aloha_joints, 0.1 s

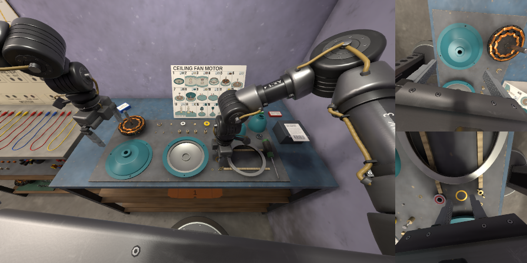R joints 105 4 -121 110 -57 4 92, 442 -64 51, 0 0 -100, -98 -18 0, 40. L joints 136 51 -132 128 -71 20 65, 414 364 209, 0 0 -100, 100 -7 0, 110. Torso joints 696. Base. Head 6 50. Camera 127 7 587, 64 6 -77, 10 -100 0
[2.381, 0.892, -2.303, 2.225, -1.237, 0.342, 1.138, 1.00, 1.827, 0.077, -2.120, 1.926, -0.994, 0.065, 1.613, 0.37, 0.696, 0.000, 0.000, 0.000, 0.099, 0.872]

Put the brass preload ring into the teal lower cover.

[2.380, 0.891, -2.303, 2.224, -1.236, 0.342, 1.135, 1.00, 1.789, 0.072, -2.137, 1.907, -0.985, 0.034, 1.599, 0.37, 0.696, 0.000, 0.000, 0.000, 0.098, 0.872]
